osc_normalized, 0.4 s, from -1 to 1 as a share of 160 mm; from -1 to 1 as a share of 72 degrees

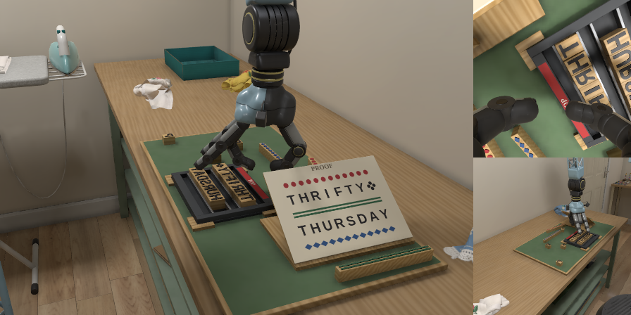R 507 213 76, -2 0 -100, -98 20 2, 29, tips 0 -27 158, 30 122 160, 0 25 160, -30 124 157. Camera 452 -630 484, 0 91 -41, 100 0 1

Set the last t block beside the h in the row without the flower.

[0.196, 0.094, -0.024, 0.001, 0.000, -0.145, 0.62, 0.000, 0.000, 0.000, 0.000, 0.000, 0.000, 0.000, 0.000, 0.000, 0.000, 0.000, 0.000]
